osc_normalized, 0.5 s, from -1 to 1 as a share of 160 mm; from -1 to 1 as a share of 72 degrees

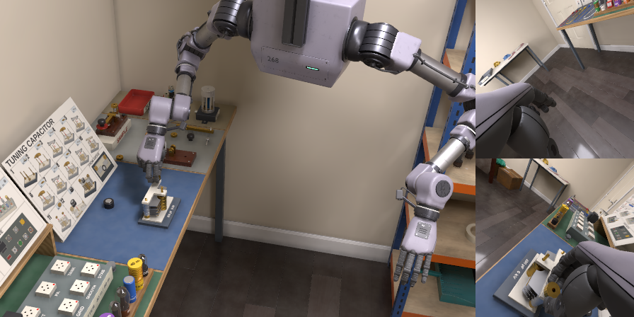R 281 -361 105, -1 1 -100, 97 23 -1, 19, tips 14 30 123, 22 64 124, 5 64 124, -11 40 59, -27 38 54. L 328 448 126, 0 0 -100, -100 0 0, 96, tips 15 12 123, 26 -105 124, 5 -106 125, -16 -106 122, -40 -102 103. Base. Camera 1492 469 1158, -76 -34 -56, -43 90 4

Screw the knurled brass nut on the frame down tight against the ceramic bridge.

[0.006, -0.009, -0.001, -0.004, -0.005, -0.829, 0.92, 0.000, 0.000, 0.000, 0.000, 0.000, 0.000, 0.000, 0.000, 0.000, 0.000, 0.006, -0.009, 0.000, 0.007, -0.011, 0.000, 0.000, 0.000, 0.000, 0.000, 0.000, -1.00, 0.000, 0.000, 0.000, 0.000, 0.000, 0.000, 0.000, 0.000, 0.000, 0.000, 0.000, 0.000, 0.000, 0.000, 0.000, 0.000, 0.000, 0.000]
